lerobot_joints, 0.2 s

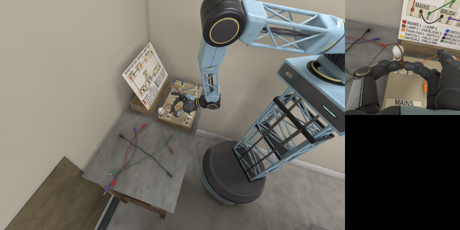R joints 11 77 -13 122 9 -71 101, 605 -299 959, 69 -46 -57, -49 -87 11, 6, tips 0 -18 157, 30 95 176, 0 11 160, -30 95 177. Torso joints 847. Base. Camera 820 333 1732, -20 -58 -79, -96 26 6
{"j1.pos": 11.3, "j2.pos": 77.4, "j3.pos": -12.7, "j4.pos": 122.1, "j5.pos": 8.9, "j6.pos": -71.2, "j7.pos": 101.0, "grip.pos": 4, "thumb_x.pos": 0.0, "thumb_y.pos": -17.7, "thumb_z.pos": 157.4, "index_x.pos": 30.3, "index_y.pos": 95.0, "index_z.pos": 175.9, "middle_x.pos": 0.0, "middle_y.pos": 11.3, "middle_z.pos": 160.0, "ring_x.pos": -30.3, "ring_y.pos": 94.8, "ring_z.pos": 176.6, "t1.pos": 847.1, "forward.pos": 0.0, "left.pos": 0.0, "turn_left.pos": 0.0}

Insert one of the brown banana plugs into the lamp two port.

{"j1.pos": 13.5, "j2.pos": 84.6, "j3.pos": -12.6, "j4.pos": 116.1, "j5.pos": 12.1, "j6.pos": -78.9, "j7.pos": 101.4, "grip.pos": 0, "thumb_x.pos": 0.0, "thumb_y.pos": -10.5, "thumb_z.pos": 153.9, "index_x.pos": 30.3, "index_y.pos": 94.9, "index_z.pos": 176.0, "middle_x.pos": 0.0, "middle_y.pos": -1.8, "middle_z.pos": 152.7, "ring_x.pos": -30.3, "ring_y.pos": 94.8, "ring_z.pos": 176.6, "t1.pos": 847.2, "forward.pos": 0.0, "left.pos": 0.0, "turn_left.pos": 0.0}
